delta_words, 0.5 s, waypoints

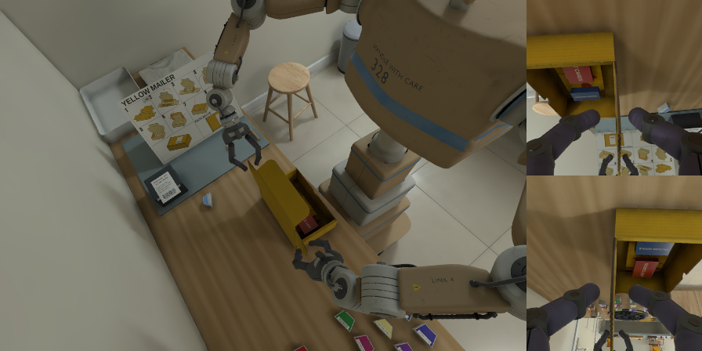R -132 765 459, 29 76 -57, 88 2 48, 26, tips 0 -22 146, 0 21 146. L 34 764 173, -34 77 55, -86 -2 -50, 26, tips 0 22 146, 0 -21 147. Base. Camera 950, -10 88 47, 99 11 0

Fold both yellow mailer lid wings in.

R right 1 close 9t500504500i500495500 L right 0 close 10t500496500i500505500 B500500500
